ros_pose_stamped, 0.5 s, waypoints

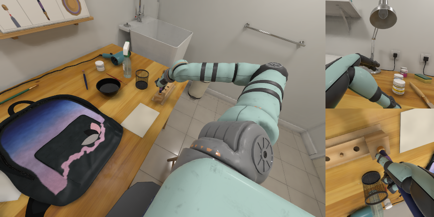R 436 -554 127, 73 -60 -32, 15 61 -78, 0, tips 58 78 68, 19 44 60, 4 42 53. L 341 449 119, 74 -52 -43, -67 -62 -41, 81, tips 13 10 103, 18 -89 104, 3 -89 105. Base. Head -55 43. Camera 151 -69 532, 26 -60 -76, -80 -57 18
right_pose: {position: {x: 0.4365, y: -0.5538, z: 0.1266}, orientation: {x: -0.113, y: 0.806, z: -0.429, w: 0.392}}
right_gripper: {position: 0.0000}
right_thumb: {thumb_x: 0.0577, thumb_y: 0.0776, thumb_z: 0.0680}
right_index: {index_x: 0.0190, index_y: 0.0437, index_z: 0.0600}
right_middle: {middle_x: 0.0040, middle_y: 0.0416, middle_z: 0.0526}
left_pose: {position: {x: 0.3413, y: 0.4486, z: 0.1192}, orientation: {x: 0.725, y: -0.436, z: 0.532, w: 0.038}}
left_gripper: {position: 0.0806}
left_thumb: {thumb_x: 0.0127, thumb_y: 0.0103, thumb_z: 0.1033}
left_index: {index_x: 0.0178, index_y: -0.0890, index_z: 0.1043}
left_middle: {middle_x: 0.0034, middle_y: -0.0895, middle_z: 0.1053}
base: {forward: 0.0000, left: 0.0000, turn_left: 0.000}
head: {pan: -0.960, tilt: 0.749}

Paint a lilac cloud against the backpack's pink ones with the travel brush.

right_pose: {position: {x: 0.4364, y: -0.5534, z: 0.1265}, orientation: {x: -0.105, y: 0.808, z: -0.431, w: 0.388}}
right_thumb: {thumb_x: 0.0544, thumb_y: 0.0800, thumb_z: 0.0671}
right_index: {index_x: 0.0191, index_y: 0.0436, index_z: 0.0549}
right_middle: {middle_x: 0.0040, middle_y: 0.0422, middle_z: 0.0479}
left_pose: {position: {x: 0.3415, y: 0.4491, z: 0.1189}, orientation: {x: 0.724, y: -0.436, z: 0.533, w: 0.038}}
base: {forward: 0.0005, left: 0.0000, turn_left: 0.000}
head: {pan: -0.959, tilt: 0.748}
